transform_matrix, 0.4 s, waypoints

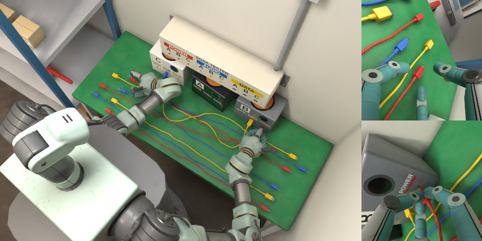R 604 -226 55, 86 11 -50, -49 -6 -87, 4, tips 0 -4 146, 11 6 147, -12 5 147. L 470 327 44, -8 82 -57, -6 57 82, 44, tips 0 30 146, 26 -15 146, -26 -15 146. Base. Camera 60 -323 1372, 27 26 -93, 63 -77 -3
right matrix: 0.126 -0.494 0.860 0.604 -0.992 -0.062 0.110 -0.226 -0.001 -0.867 -0.497 0.055; gripper: 0.004; thumb: 0.000 -0.004 0.146; index: 0.011 0.006 0.147; middle: -0.012 0.005 0.147
left matrix: -0.995 -0.062 -0.077 0.470 -0.098 0.570 0.816 0.327 -0.007 0.819 -0.573 0.044; gripper: 0.044; thumb: 0.000 0.030 0.146; index: 0.026 -0.015 0.146; middle: -0.026 -0.015 0.146
base: 0.000 0.000 0.000

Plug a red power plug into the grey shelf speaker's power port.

right matrix: 0.113 -0.501 0.858 0.607 -0.994 -0.052 0.101 -0.225 -0.006 -0.864 -0.503 0.055; gripper: 0.000; thumb: 0.000 0.004 0.142; index: -0.005 -0.002 0.138; middle: 0.005 -0.002 0.137
left matrix: -0.995 -0.062 -0.077 0.470 -0.098 0.570 0.816 0.326 -0.007 0.819 -0.574 0.045; index: 0.027 -0.016 0.146
base: 0.000 0.000 0.001
